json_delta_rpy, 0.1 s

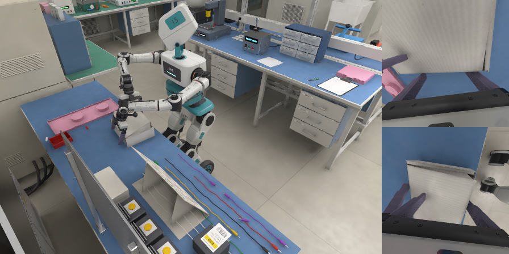R 506 15 901, 11 21 -97, -99 9 -10, 126. L 667 62 848, 22 -32 -92, 16 94 -29, 124. Base. Camera 1107 1333 1909, -51 -60 -62, -76 65 0

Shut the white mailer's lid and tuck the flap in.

{"right": {"position": {"x": -9.2, "y": 0.9, "z": 2.2}, "rotation": {"roll": -0.1, "pitch": -1.3, "yaw": 0.0}}}
